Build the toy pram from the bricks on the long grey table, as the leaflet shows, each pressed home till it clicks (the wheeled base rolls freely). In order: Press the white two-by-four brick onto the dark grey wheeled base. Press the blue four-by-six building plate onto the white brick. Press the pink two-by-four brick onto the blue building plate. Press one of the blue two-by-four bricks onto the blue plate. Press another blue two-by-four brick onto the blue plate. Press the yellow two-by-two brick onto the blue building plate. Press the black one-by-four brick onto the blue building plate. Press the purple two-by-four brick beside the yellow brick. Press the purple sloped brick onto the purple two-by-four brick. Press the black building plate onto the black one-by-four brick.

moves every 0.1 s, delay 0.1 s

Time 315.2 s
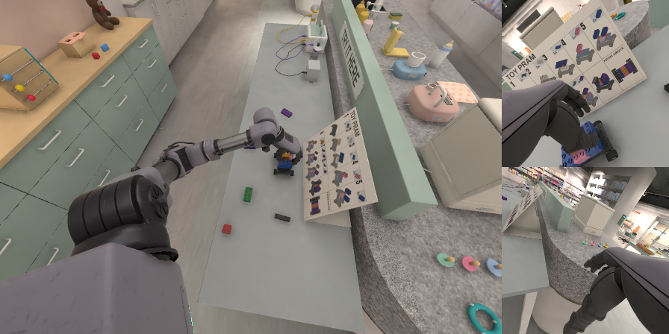C557 R588645187501596526576482562096t515488623i526605624m505606625r484606622l460602603e525585092 L540660355501600498401501512038t515480624i523427625m505427625r489460565l473462559e440630335 E568557

L495511446500503501500
L496511446500503501500
L495512447501502501500
L495514449501502501500
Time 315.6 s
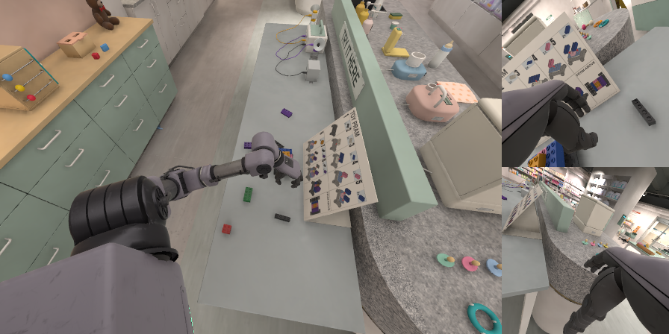C557 R588645187501597526576482562096t515488623i526605624m505606625r484606622l460602603e525585092 L538664334500600499401501515038t515480624i523427625m505427625r489460566l473462559e440642321 E568557

L496519455500502501500
L497523464500502501500
L498522481
L499518494
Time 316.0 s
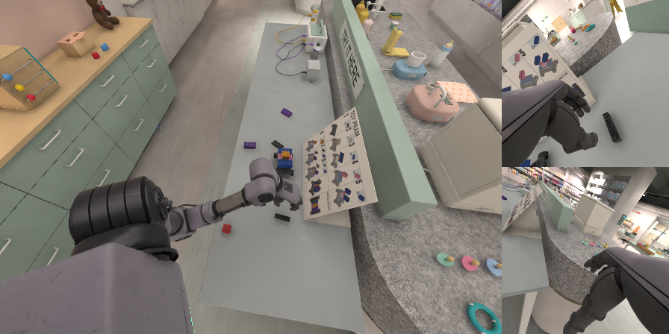C557 R588645187501597526576482562096t515488623i526605624m505606625r484606622l460602603e525585092 L536672315500600500402500517038t515480624i523427625m505427625r489460566l473462559e445654292 E568557

L500509500
L500503500
hold
hold
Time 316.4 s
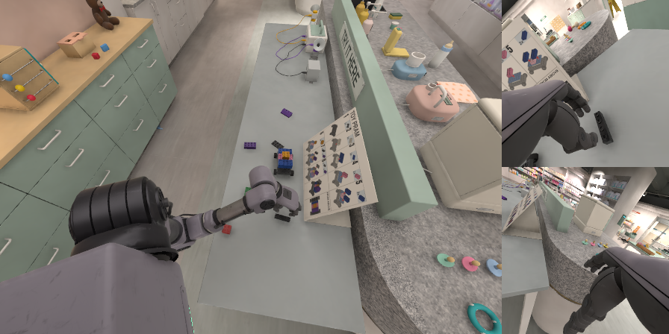C557 R588645187501597526576482562096t515488623i526605624m505606625r484606622l460602603e525585092 L536677313499600500402499518038t515480624i523427625m505427625r489460566l473462559e444655287 E568557

hold
Lt500503501i500495501m500504498
Lt500513502i501485502m500517488
Lt500522501i502475501m500529468
Lt500526499i502476499m500524458
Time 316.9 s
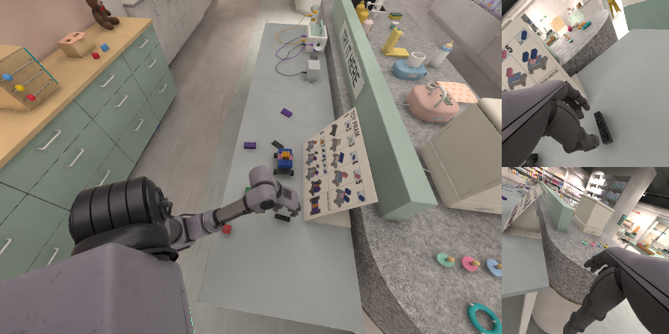C557 R588645187501596526576482562096t515488623i526605624m505606625r484606622l460602603e525585092 L536677313499600500402499518048t515492626i524412628m505445611r489460566l473462559e444655287 E568557

Lt500520497i501483497m500512464
hold
Lt500505499m500500492
hold
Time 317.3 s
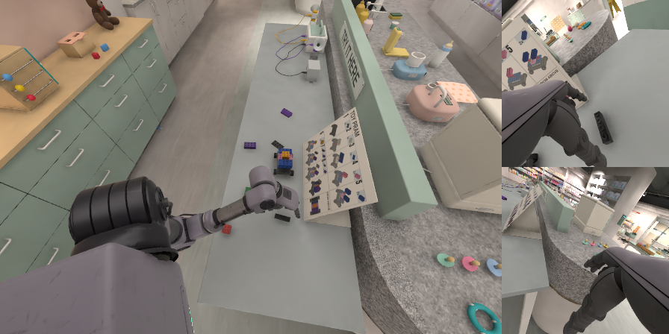C557 R588645187501596526576482562096t515488623i526605624m505606625r484606622l460602603e525585092 L536677313499600500402499518070t515511623i526396625m505457576r489460566l473462559e444655287 E568557

Lm500500499
L500502499t501493502i500503501
L501508498t500489501i499506501
L501515496501500499500t500489501i499509501
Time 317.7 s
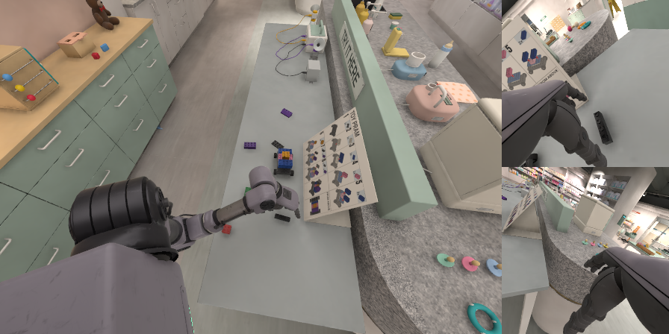C557 R588645187501596526576482562096t515488623i526605624m505606625r484606622l460602603e525585092 L536678313499600500402499518067t515509624i526397625m505457574r489460566l473462559e444655287 E568557

L500520496t500490500i499510500
L499520498t500497500i499509500
L500515500t500497500i500504500
L500510500500499500500i500501500
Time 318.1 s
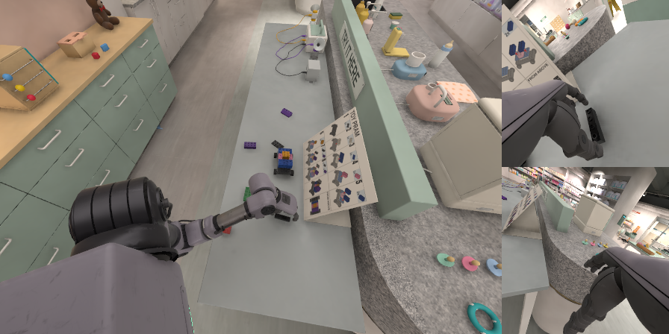C557 R588645187501596526576482562096t515488623i526605624m505606625r484606622l460602603e525585092 L536686312500600500402500518050t515498625i524409626m505457574r489460566l473462559e443655282 E568557

Lt500493500i500504500m500500499
Lt500499500i500501500m500499500
L500500501t500496500i500504500m500500499
Lt500502500i500499500m500500501
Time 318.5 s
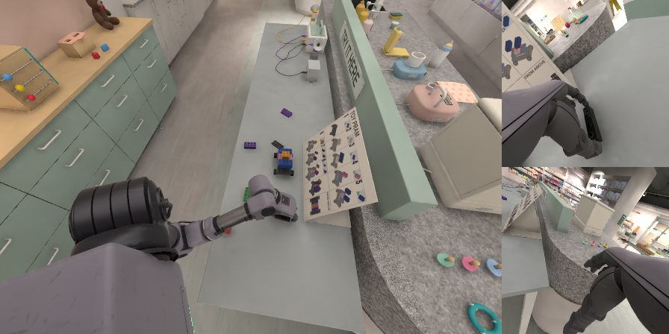C557 R588645187501596526576482562096t515488623i526605624m505606625r484606622l460602603e525585092 L536687312500600500401500517045t515494625i524411626m505456574r489460566l473462559e443655281 E568557

L500500500t500499500i500502500
Lt500497500i500504500
Lt500497500
Lt500497500i500504500
Lt500498500i500504500
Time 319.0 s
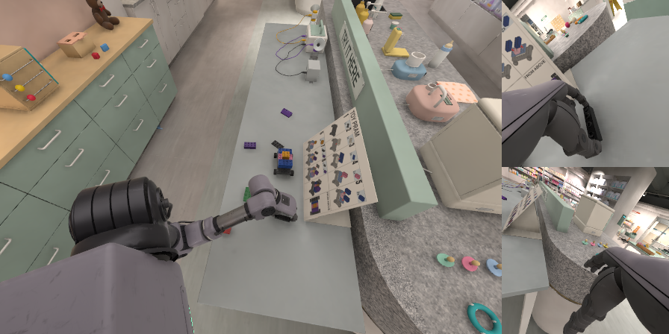C557 R588645187501596526576482562096t515488623i526605624m505606625r484606622l460602603e525585092 L536687312500600500401500517041t515492625i524416626m505456575r489460566l473462559e443655281 E568557

Lt500499500i500503500
Lt501486499i499514498m500500497r500500498l500500499
Lt501474497i498525496r500500497l500500497
L500495500t502468495i498530494m500500497
L500483500m500500497r500500497
L501468502t505467493i497531492m500500497r500500497l500500498
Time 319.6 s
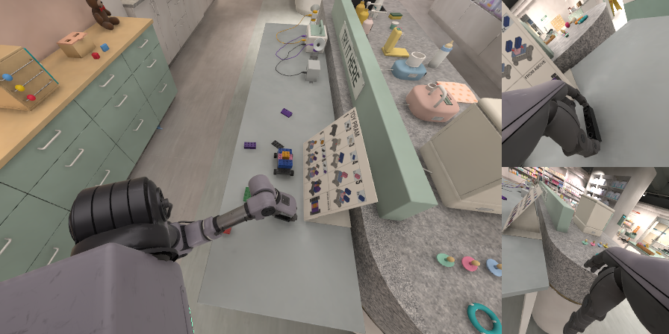C557 R588645187501596526576482562096t515488623i526605624m505606625r484606622l460602603e525585092 L536686312500600500401500517038t513490624i524419626m505456572r489460563l473462557e443655282 E568557

L502455508m500500497l500500498
L503452519500498500500t506467494m500500497r500500497l500500498
L504461536500496500500m500500497l500499498
L505474549500495500500
